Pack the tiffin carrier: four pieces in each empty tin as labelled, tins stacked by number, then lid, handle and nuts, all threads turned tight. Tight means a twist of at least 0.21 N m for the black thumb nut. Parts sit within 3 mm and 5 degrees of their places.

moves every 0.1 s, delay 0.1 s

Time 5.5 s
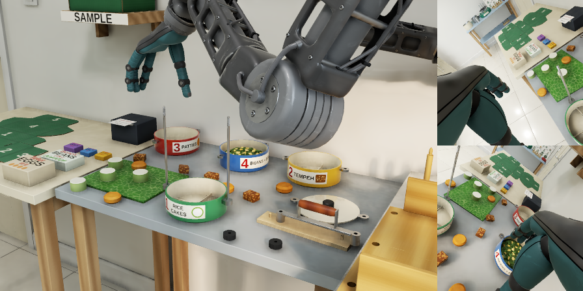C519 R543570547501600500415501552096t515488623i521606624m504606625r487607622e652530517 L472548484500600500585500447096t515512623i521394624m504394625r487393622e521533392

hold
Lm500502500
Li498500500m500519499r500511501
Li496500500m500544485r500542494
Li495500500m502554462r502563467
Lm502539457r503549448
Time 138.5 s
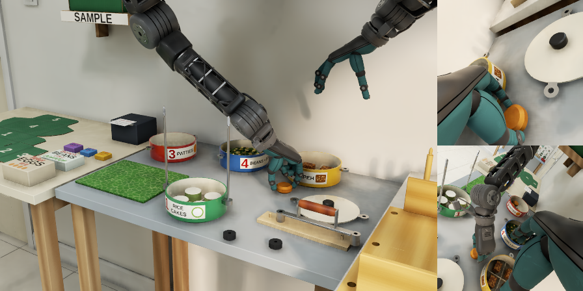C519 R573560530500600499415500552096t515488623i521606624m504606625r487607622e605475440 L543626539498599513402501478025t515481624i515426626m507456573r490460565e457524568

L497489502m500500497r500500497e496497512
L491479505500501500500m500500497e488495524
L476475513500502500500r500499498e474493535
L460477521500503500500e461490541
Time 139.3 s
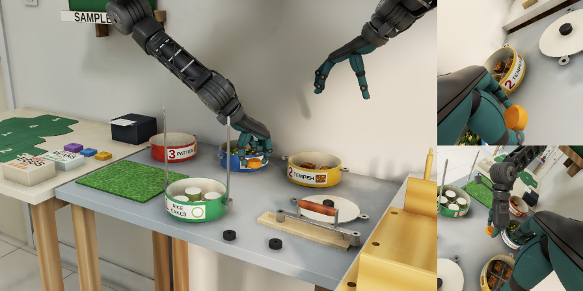C519 R573561530500600500415500552096t515488623i521606624m504606625r487607622e605475440 L521612552500599514401502484024t515481624i515427625m507456569r490459561e438517589

L451487535500503500500e454473527
L453489537500503500500e455471523
L454491538500504500500e457470519
L456491540500504500500
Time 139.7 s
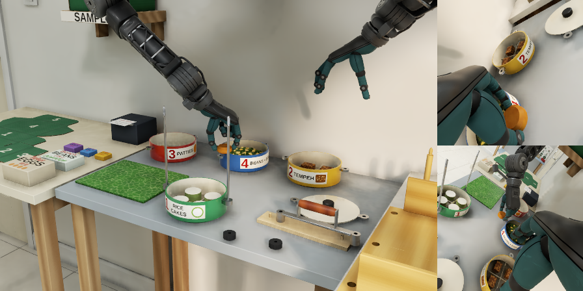C519 R573561530500600500415500552096t515488623i521606624m504606625r487607622e605475440 L499606569501599514400502490024t515481624i515427625m507456569r490459561e414504603

L457492542500503501500
L458494543500503501500
L460496546500504500500e467471504
L462498547500504500500e471473501
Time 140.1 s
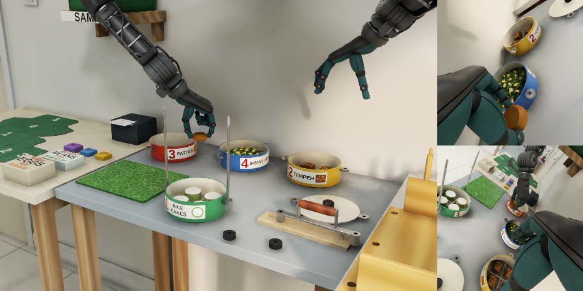C519 R573560530500600500415500552096t515488623i521606624m504606625r487607622e605475440 L483604585501599514400502495024t515481624i515427625m507456569r490459561e401494605

L465500550500504500500e475478498
L467502550500504500500e478485495
L471506550500504500500
L476508547500505500500
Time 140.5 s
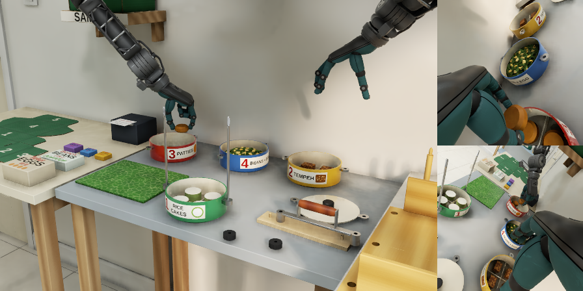C519 R573561530500600500415500552096t515488623i521606624m504606625r487607622e605475440 L469604605502599514400502501024t515481624i515427625m507456569r490459561e391485605

L484511537500504500500
L490512525500503500500
L497509511500502500500
hold
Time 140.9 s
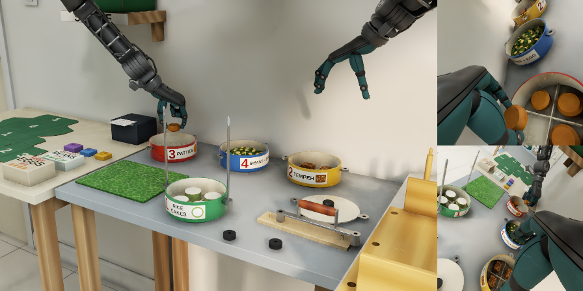C519 R573560530500600499415500552096t515488623i521606624m504606625r487607622e605475440 L463609619503599513400502506024t515481624i515427625m507456569r490459561e387488600

hold
L500500500
hold
L500500500
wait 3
L501500500
hold
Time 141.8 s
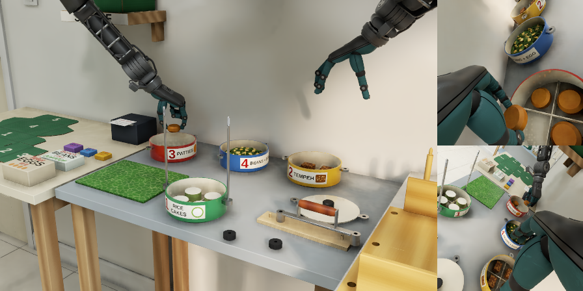C519 R573560530500600499415500552096t515488623i521606624m504606625r487607622e605475440 L463609619503599513400502507024t515481624i515427625m507456569r490459561e387489600

hold
hold
L500509499
L500519499
L500528499
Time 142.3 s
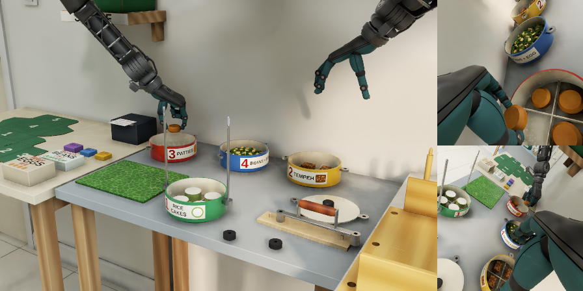C519 R573560530500600500415500552096t515488623i521606624m504606625r487607622e605475440 L463610620503599513400502507024t515481624i515427625m507456569r490459561e388490600

L500529500
L500525500
L500518499
L500510500
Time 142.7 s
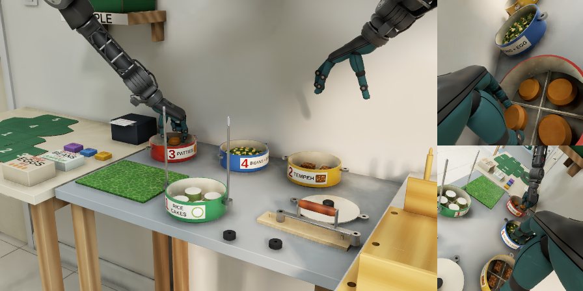C519 R573560530500600499415500552096t515488623i521606624m504606625r487607622e605475440 L463621619503599513400502507024t515481624i515427625m507456569r490459561e392501594

hold
hold
hold
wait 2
Rr500499500
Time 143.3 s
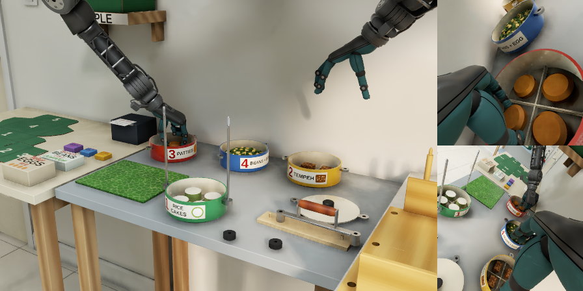C519 R573560530500600500415500552096t515488623i521606624m504606625r487607622e605475440 L463624619503599513400502507024t515481624i515427625m507456569r490459561e393503592

Ri501500500m501500500r500480501
Ri502500500r501448487
Ri502500500m502500500r502438457
Rr502460448
Rr502488462
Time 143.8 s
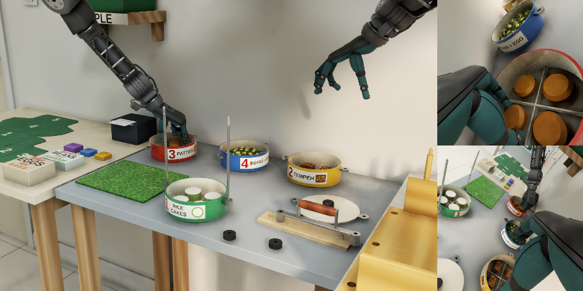C519 R573560530500600499415500552096t515488623i523605624m505606625r489552605e605475440 L463624619503599513400502507024t515481624i515427625m507456569r490459561e393503592

Rr501499487
Rr500500495
R500500500500499500500t500505501i500493501m500494500 Lt500496500i501503500
R498500502499494499500t500512501i500485501m500488500 Lt500499500i500501500
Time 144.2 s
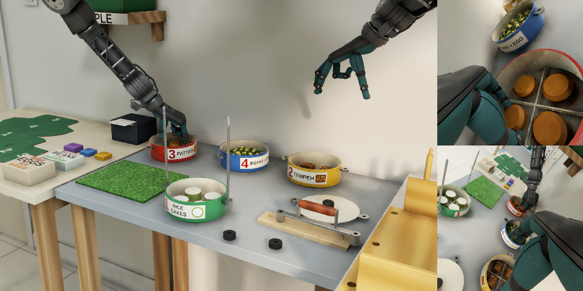C519 R573560530500600499415500552096t515488623i523606624m506606625r490540568e605475440 L463624619503599513400502507024t515481624i515427625m507456569r490459561e393503592

R495502505499488498500t500513501i501486501m500488500 L500499500t500501500i500499500
R490513511499481496500t500513500i501489500m500488500 L499497501t500503500i500497500
R484526515498476495500t500512500i500489500m500488500 L500494501
R479536519498473495500t500513500i500489500m500488500 L500486501t500502500
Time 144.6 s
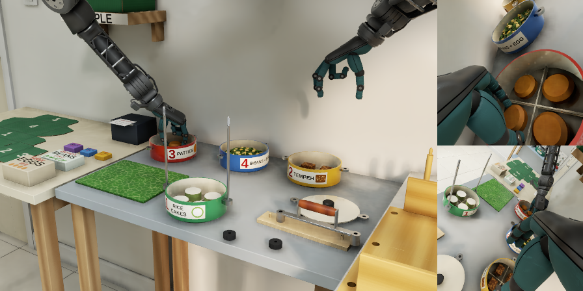C519 R571563532503600499408503538073t515502624i524589626m506592625r490540566e603484443 L463623619503599513400502507026t515482624i515425626m507456569r490459561e392503593

R478541521499472494500t500512500i500489500m500488500 L498476501t500501500i500499500m500500502r500501502
R478545521500471494500t500511500i500488500m500488500 L490467501499498500500m500500504r500501504
R477546521500472494500t500510500i500489500m500488500 L480463502498496500500m500500504
R476546520501472494500t500509500i500494500m500495500 L467466500496492500500m500500503r500500503
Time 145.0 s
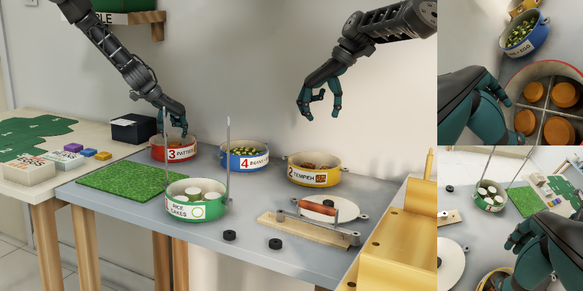C519 R563579540511599500401511499043t515517624i524574626m506576625r490540566e596504460 L462614619502599513400502506029t515484624i515423626m507457571r490459563e388494597

R477546519501472494500t500503500i500497500m500495500 L458470497494489501500
R480544516502473494500t500503500 L456472491493487501500
R483539514502475495500t500505499i499496499m500496499r500500499 L463472490493487500500m500500501
R489530508502481496500t500502500i500499500m500499500 L473481489494489499500t500499500
